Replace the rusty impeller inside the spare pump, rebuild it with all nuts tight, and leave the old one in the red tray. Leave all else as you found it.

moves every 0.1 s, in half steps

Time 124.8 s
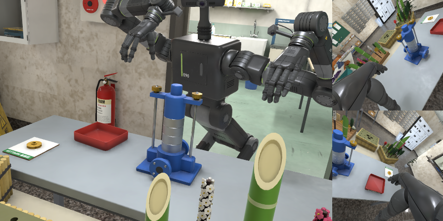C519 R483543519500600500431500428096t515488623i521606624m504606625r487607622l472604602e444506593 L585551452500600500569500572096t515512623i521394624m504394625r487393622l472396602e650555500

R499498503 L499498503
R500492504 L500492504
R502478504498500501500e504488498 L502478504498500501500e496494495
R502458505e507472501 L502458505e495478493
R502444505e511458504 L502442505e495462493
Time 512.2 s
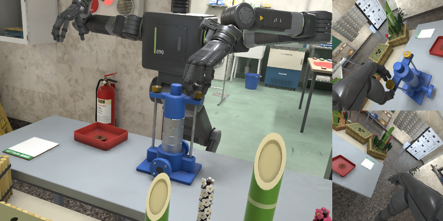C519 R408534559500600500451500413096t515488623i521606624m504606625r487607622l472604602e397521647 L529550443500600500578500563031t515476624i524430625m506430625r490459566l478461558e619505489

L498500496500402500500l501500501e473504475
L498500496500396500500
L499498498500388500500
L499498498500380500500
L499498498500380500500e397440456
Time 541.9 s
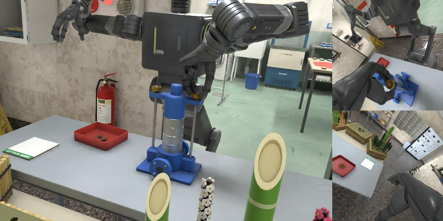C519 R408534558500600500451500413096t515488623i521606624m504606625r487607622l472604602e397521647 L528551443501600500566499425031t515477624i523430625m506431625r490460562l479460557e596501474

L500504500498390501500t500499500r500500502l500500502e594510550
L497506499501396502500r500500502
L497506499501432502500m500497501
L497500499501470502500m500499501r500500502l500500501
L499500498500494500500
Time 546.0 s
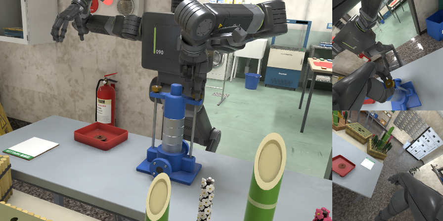C519 R408534558500600500451500413096t515488623i521606624m504606625r487607622l472604602e397521647 L528552443500600501477501403017t519470624i525437625m505438624r490457556l478458551e575501468

L505498502498518501500
hold
Lt492469486i498515494
hold
L498498501499510498500e488486503
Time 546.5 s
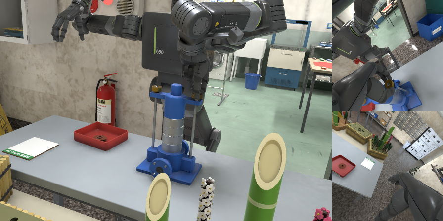C519 R408534558500600500451500413096t515488623i521606624m504606625r487607622l472604602e397521647 L529552443500600500470500405017t518470624i523438625m506438624r490457556l478458551e575500469

L498498501499524498500t491469486e478474505
L499498503500538500500e474470505
L499498503500546500500e479474507
L499498503500538500500
L499498503500524500500e491488504
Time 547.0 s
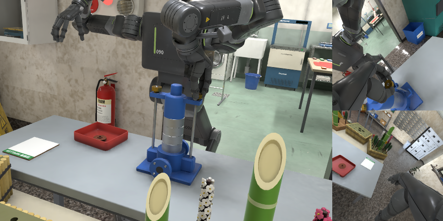C519 R408534558500600500451500413096t515488623i521606624m504606625r487607622l472604602e397521647 L529552443501600500447500415017t519470624i523438625m506438624r490457556l478458551e570494470

Lt489470486
hold
hold
L497496503500500500500t493484495i499508498m500506498
L497496503500496500500t501500500i500500501m500501500
L497494503498486501500t500501500i500499500m500499500
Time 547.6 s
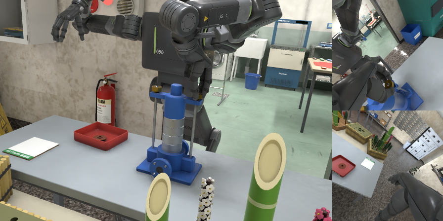C519 R408534558500600500451500413096t515488623i521606624m504606625r487607622l472604602e397521647 L529552443501600500445501416018t520471624i524437625m506437625r490457556l478458551e570494470

L498494501498472501500t499501500i500499500m500498500
L500494500498442501500t498501499i500498499m500498499e523502503
L502494499500412500500t499502500i500498500m500497500
L502494499501392502500t499504500i500496500m500497500
L502496499501388502500t500503500i499496500e583534505
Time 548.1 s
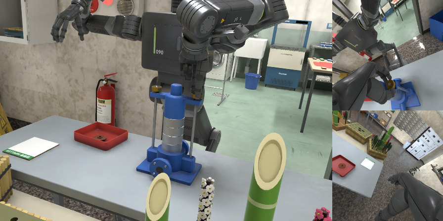C519 R408534559500600500451500413096t515488623i521606624m504606625r487607622l472604602e397521647 L528551443501600500487500401024t519474624i524434625m506434625r490457556l478458551e577495470

L504498498500388500500i499498500
L504500498500388500500t498500500i500499500m500498500r500502504l500502504e602534523
L502498499500388500500t497500500r500501504l500501503
L503500501501388502500r500502507l501502506
L500504500499388503500t498500501i500499500m500498501
